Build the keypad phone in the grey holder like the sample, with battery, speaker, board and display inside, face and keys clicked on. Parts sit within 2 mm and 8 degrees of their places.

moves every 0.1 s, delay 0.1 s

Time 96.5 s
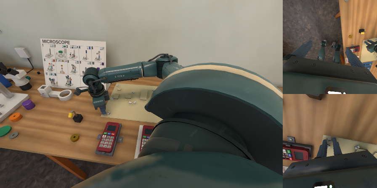C543 R452622347500600500469500595019e527560355 L396543270500600500555500583110e398501196 E443543

R500502501500500500488
hold
R500500500
hold
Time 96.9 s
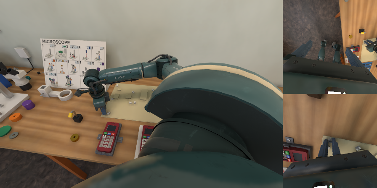C543 R452624347500600500469500595010e527560355 L396543270500600500555500583110e398501196 E443543

R500498500
R500487499500500500497
R501475496500501500500
R507472481500506500500
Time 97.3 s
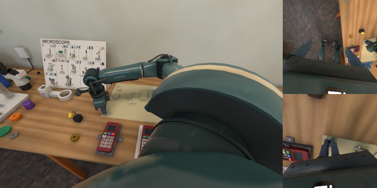C543 R452620347500600500469500595009e527559355 L396543270500600500555500583110e398501196 E443543

R514478464500512500500
R518488451500516500500
R521496445500518500500
R521500445500519499500
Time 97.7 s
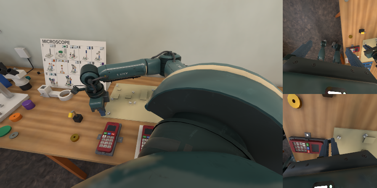C543 R457612333500600500484499599009e529558356 L396543270500600500555500583110e398501196 E443543

R519502448499518499500
R514506461499513500500
R509510476500508500500
R504508489
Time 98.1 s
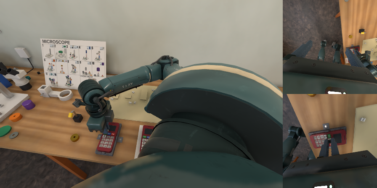C543 R465613313500600500508500600009e528562354 L396543270500600500555500583110e398501196 E443543

R501504496499501499500
hold
R500500500500500500500
hold
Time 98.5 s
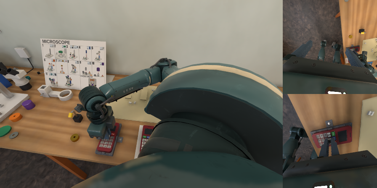C543 R466615310500600500511500599009e527563354 L396543270500600500555500583110e398501196 E443543

hold
R499502501496500503500
R499504502494500506500
R500505501495500505500
R500504500
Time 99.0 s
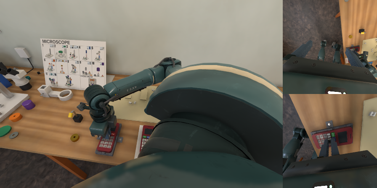C543 R466616310495600495511506599009e531563354 L396543270500600500555500583110e398501196 E443543

R500503501
R502502502
R501501500504500497500
R500502500507500494500
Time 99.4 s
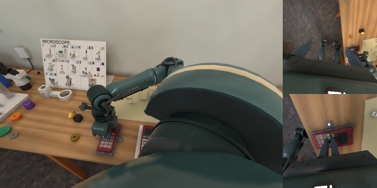C543 R466617310496600496511505599009e531563354 L396543270500600500555500583110e398501196 E443543

R499502500505500495500
hold
hold
R500500500500500500506
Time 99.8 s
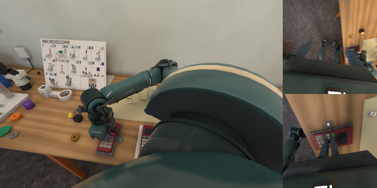C543 R466618310500600500511500599009e528564354 L396543270500600500555500583110e398501196 E443543

hold
hold
hold
R500499500
R500497500e498495501
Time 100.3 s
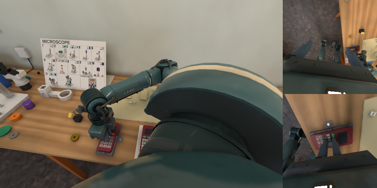C543 R466618310500600500511500599015e528564354 L396543270500600500555500583110e398501196 E443543

R500495500
hold
hold
hold
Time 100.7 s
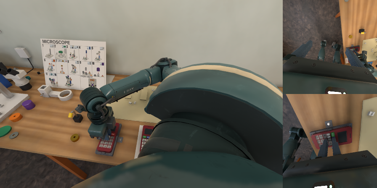C543 R466616310500600500511500599015e527563354 L396543270500600500555500583110e398501196 E443543

R500499500500500500492
hold
hold
hold
R500503500
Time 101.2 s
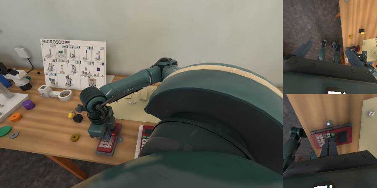C543 R466616310500600500511500599004e527563354 L396543270500600500555500583110e398501196 E443543

R500507500
R500508500
R500507499
R500507500
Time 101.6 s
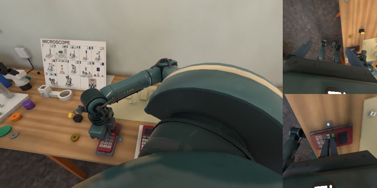C543 R466618310500600500511500599004e527564354 L396543270500600500555500583110e398501196 E443543

hold
hold
R501496504500499500500
R504488512500497500500
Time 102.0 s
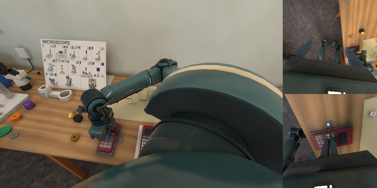C543 R466618310500600500511500599004e527564354 L396543270500600500555500583110e398501196 E443543

R509487529500491500500
R513493545500486500518
R516499556499483500500
R517500559499482500500
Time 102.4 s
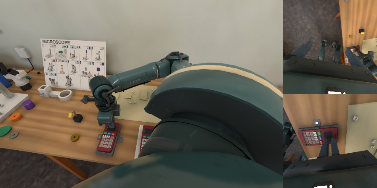C543 R470614324500600500496500600014e537558355 L396543270500600500555500583110e398501196 E443543

R518500560500481500500
R518500559501481500500
R517499559501481500500
R517499560500481500500
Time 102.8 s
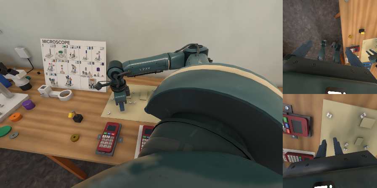C543 R478614350500600500470500595022e551550354 L396543270500600500555500583110e398501196 E443543

R517500560500481500500
R517500559501481500500
R516501556501482500500
R515503549500484500500
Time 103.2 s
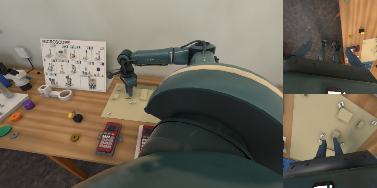C543 R485614375501600500445501584022e555547353 L396543270500600500555500583110e398501196 E443543

R509511532500489500500
R504517516501495500500
R501514505
R500506501
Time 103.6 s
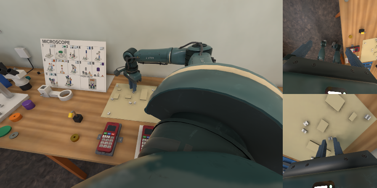C543 R489619387501600500435501576022e554548353 L396543270500600500555500583110e398501196 E443543

hold
hold
hold
hold
R500505500500499500500
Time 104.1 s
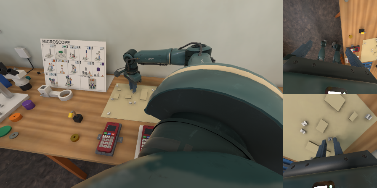C543 R488620387501600500435500576022e553549353 L396543270500600500555500583110e398501196 E443543

R500510500
R500510500
R500507500
R500504500
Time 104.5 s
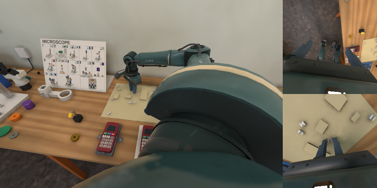C543 R488623387501600500434500575022e553550353 L396543270500600500555500583110e398501196 E443543

R500502500500500500486
hold
hold
hold
